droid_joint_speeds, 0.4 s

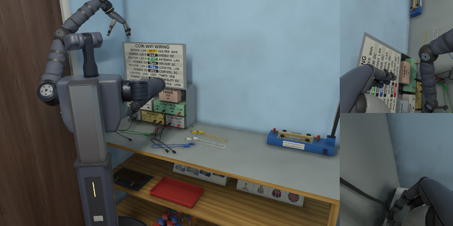R joints 82 19 -126 68 9 -27 50, 718 -118 804, 61 -36 -71, 51 86 0, 0, tips 15 37 124, 18 58 125, 7 46 62, -10 44 55, -22 42 51. L joints 143 -3 -85 42 -47 96 156, 422 -93 1450, 15 16 -97, -13 98 15, 96, tips 15 12 123, 21 -106 124, 4 -106 125, -13 -107 122, -28 -104 102. Torso joints 701. Base. Camera -1350 -373 1599, 94 -1 -35, -2 -100 -3

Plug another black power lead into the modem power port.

[0.00, 0.00, 0.00, -0.01, 0.00, 0.02, 0.00, 1.00, 0.002, 0.004, -0.003, 0.002, -0.003, -0.003, 0.000, 0.000, 0.000, 0.000, 0.000, 0.000, 0.000, 0.000, 0.000, 0.00, 0.00, 0.00, 0.00, 0.00, 0.00, 0.00, 0.00, 0.000, 0.000, 0.000, 0.000, 0.000, 0.000, 0.000, 0.000, 0.000, 0.000, 0.000, 0.000, 0.000, 0.000, 0.000, 0.000, 0.000, 0.000, 0.000]
